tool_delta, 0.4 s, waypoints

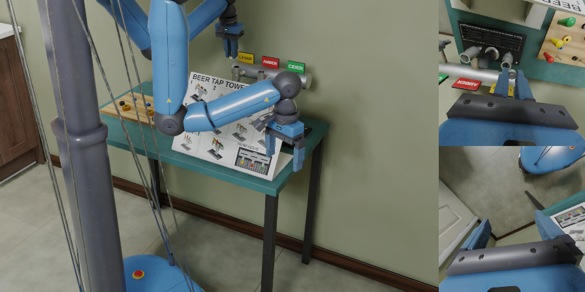R 176 739 1196, 2 100 0, -64 1 76, 94. L 42 653 1816, 9 99 8, -87 4 50, 18. Base. Camera 969, 0 50 86, 100 1 0

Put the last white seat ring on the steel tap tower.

R500500501499500500500 L493484496501503500482 B500500500
